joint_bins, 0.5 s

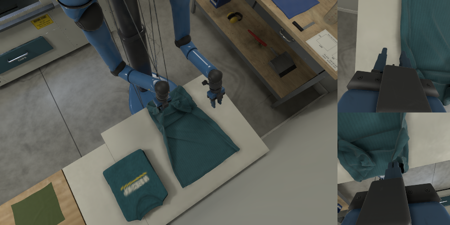R joints -25 -1 113 -8 -109 23, 407 -94 163, 9 -9 -99, -1 -100 9, 2. L joints -1 6 100 0 -80 0, 563 208 152, 43 -1 -90, -1 -100 0, 36. Torso joints 818. Base. Camera 742 -259 1243, -25 16 -95, 53 85 0

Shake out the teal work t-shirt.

92 146 82 114 141 163 0 128 128 128 128 128 128 97 128 128 128 128
